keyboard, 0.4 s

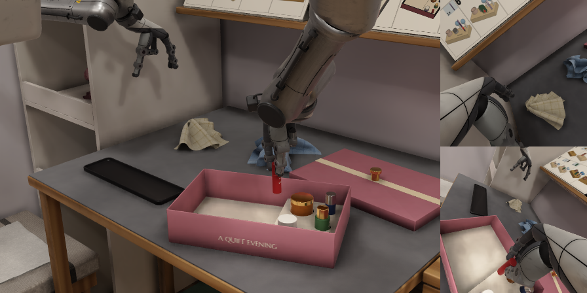R 95 443 1007, 0 100 0, -17 0 99, 8, tips 16 37 134, 25 64 136, 7 60 135, -11 47 60. L -181 375 1513, 0 100 0, -68 0 -74, 104, tips 9 10 133, 26 -112 135, 6 -113 135, -11 -44 71. Base. Camera 595, -1 37 93, 100 3 0

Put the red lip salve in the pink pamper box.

R> d62 f14 s59 q8 x8 thumb -1 0 -1
